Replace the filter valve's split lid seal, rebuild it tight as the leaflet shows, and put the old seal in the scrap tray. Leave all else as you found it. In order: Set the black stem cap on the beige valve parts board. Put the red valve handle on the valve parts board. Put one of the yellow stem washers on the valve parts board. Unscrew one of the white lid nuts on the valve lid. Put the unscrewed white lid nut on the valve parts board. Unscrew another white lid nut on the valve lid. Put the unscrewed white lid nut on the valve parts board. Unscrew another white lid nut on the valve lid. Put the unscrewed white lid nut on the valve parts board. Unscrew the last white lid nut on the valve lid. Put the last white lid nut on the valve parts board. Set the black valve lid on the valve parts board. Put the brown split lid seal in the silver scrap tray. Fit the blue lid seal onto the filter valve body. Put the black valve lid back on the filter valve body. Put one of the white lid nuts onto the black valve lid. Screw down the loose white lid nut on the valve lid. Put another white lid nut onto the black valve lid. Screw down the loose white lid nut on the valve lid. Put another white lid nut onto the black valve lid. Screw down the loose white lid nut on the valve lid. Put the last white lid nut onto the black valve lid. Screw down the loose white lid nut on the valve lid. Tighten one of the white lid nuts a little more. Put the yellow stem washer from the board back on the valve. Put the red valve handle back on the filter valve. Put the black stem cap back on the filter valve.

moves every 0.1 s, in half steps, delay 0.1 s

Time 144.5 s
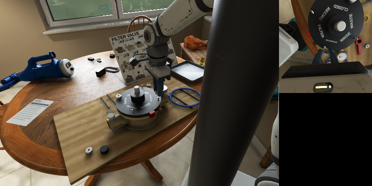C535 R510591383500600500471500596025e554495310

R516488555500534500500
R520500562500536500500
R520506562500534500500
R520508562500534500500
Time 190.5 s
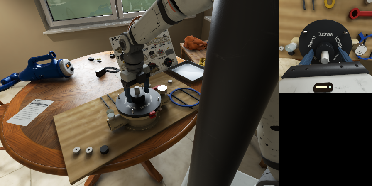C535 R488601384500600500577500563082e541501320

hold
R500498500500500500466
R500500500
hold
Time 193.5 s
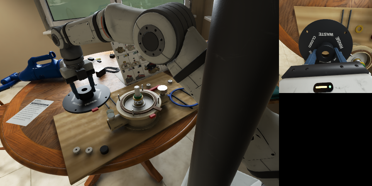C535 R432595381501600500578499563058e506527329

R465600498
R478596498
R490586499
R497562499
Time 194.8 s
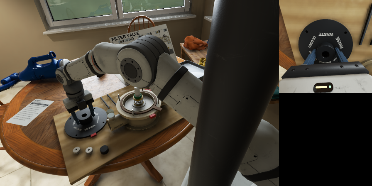C535 R425624381500600500577500563072e499538332

hold
hold
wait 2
R500476500500498500500
R503448501500496500464
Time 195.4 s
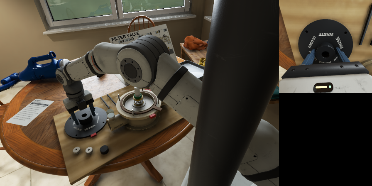C535 R425622381500600500577500564070e499537332

R509422500500496500500
R517410498500494500500
R536410494500492500500
R557418492499492498500
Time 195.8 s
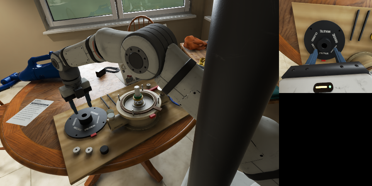C535 R429604380500600500574500567045e505528329

R575430492499494498500
R583442490500494500500
R589452488500492500500
R594458488500492500500
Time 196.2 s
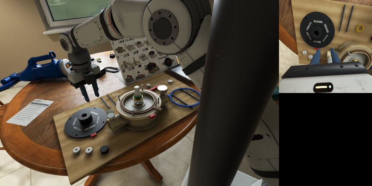C535 R449590378500600500570500572034e519513323

R597466486499494498500
R599472485499494498500
R599480485499492498500
R600486487500492500500
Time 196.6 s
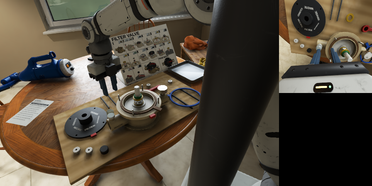C535 R471585375500600500566500575034e535502316

R602492486500494500500
R602498486501494497500
R602506486501492497500
R598516488499492498500
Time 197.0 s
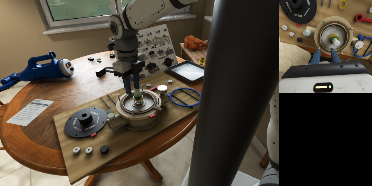C535 R493585372500600500561500579034e549495307

R591534487499494498500
R580548489500494500500
R554552491500494500500
R528546497
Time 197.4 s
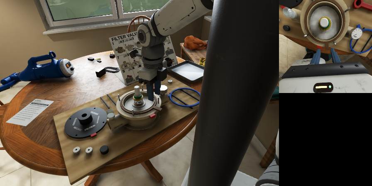C535 R508595370499600500558500582034e556493303

R507528501501498497500
R503508501
hold
hold
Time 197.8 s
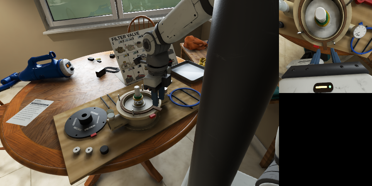C535 R509598370501600500557500582034e555493304

R498512501
R498526501
R498532501
R500530500
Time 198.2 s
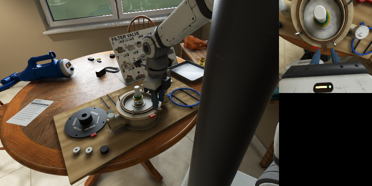C535 R508603370501600500557500582034e554494307

R500526500
R500520500
R500512500
hold
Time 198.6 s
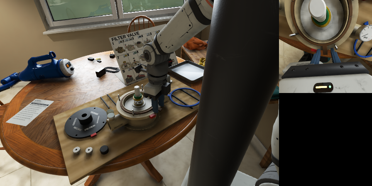C535 R508607370501600500557500582034e552495309

hold
R500500500500500500473
hold
hold
hold
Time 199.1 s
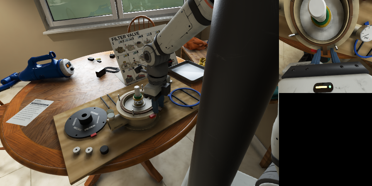C535 R508607370501600500557500582018e552495309

hold
hold
hold
hold
R500482500
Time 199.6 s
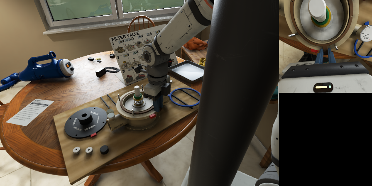C535 R508606370501600500557500582014e552495309

R500462500
R501436502
R506416511
R521412530
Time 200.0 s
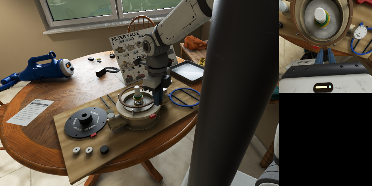C535 R509591372500600500557499582014e556493304

R534424550498504501500
R547450570498512501500
R556472583500520500500
R561492588502524499500
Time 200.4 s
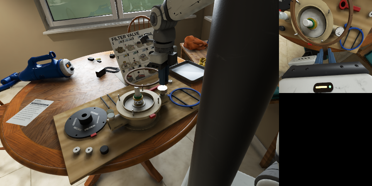C535 R518582385500600499564501577014e558494307

R561504588502526499500
R561514588502526499500
R559522589502524499500
R558528587502524499500
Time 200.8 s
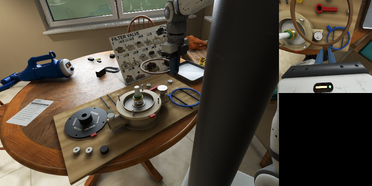C535 R531584405500600499578501563014e558498321

R559532584502526499500
R558534582502526499500
R556536583500524500500
R556540583500524500500
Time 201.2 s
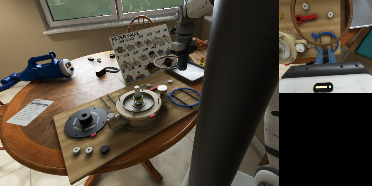C535 R545592425500600499589501545014e560505336

R555544582502526499500
R554546580502526499500
R553548578502524499500
R553552578502524499500
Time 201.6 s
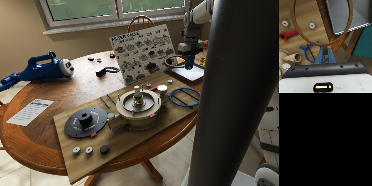C535 R557602443500600499596500527014e564517352

R550556575502524499500
R548560572502524499500
R545562567503524501500
R532558551503520501500
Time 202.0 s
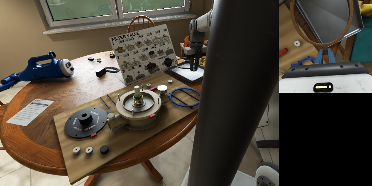C535 R567615458500600500600500510014e569533367

R519548531502514499500
R507526512502508499500
R502508504
R500500500500500500500
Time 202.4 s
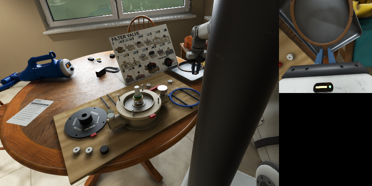C535 R569620461500600500600500504014e570539371

hold
hold
R496502500
R492508502
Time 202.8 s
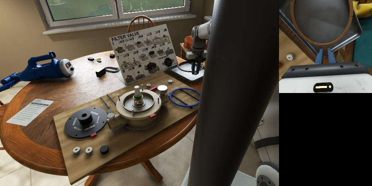C535 R568621461500600500600500505014e570540371

R493514504
R496514502
R498514501
R500514500
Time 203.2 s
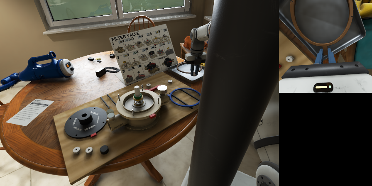C535 R568624461500600500600500505014e569542372

R500518500
R500520500
R499522498
R499522498
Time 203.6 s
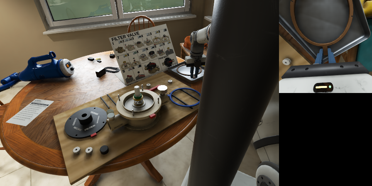C535 R568629461500600500600500505014e569543373

R500512500
hold
R500502500
hold
R500502500500500500515
R500502500500500500511
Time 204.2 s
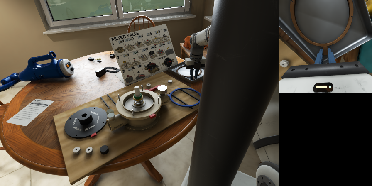C535 R568630461500600500600500505014e569544373

hold
hold
hold
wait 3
R500478500501506502500
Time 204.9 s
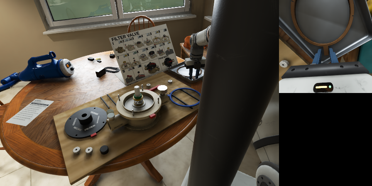C535 R568630461500600500600500505025e569544373

R499452498501514502504
R499428489500522500500
R496422475500526500500
R493444445500528500500
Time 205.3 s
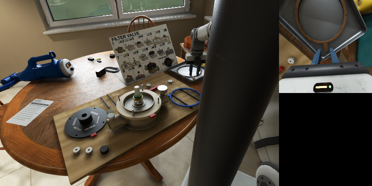C535 R567617459500600500599500490029e569536368

R489470415500528500500
R486488403498530501500
R487496400498530501500
R487502400497528499500
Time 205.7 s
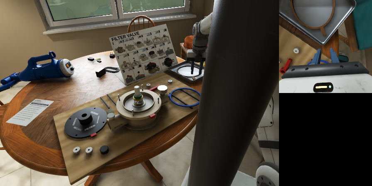C535 R565613439499600501595501468029e568518354

R487506400499528498500
R485510401500528500500
R485512401498528501500
R486516403498530501500
